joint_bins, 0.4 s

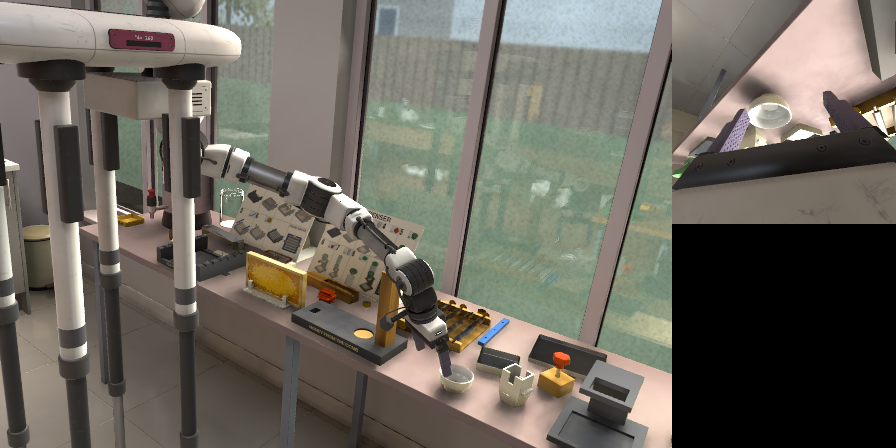R joints 47 75 96 62 -58 -76 -86, 420 -658 69, 30 -18 -94, 50 87 0, 103. Torso joints 663. Base. Camera -623 -1099 733, 77 55 -31, 60 -79 8

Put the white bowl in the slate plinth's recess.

159 125 116 65 121 143 159 239 128 128 128 128
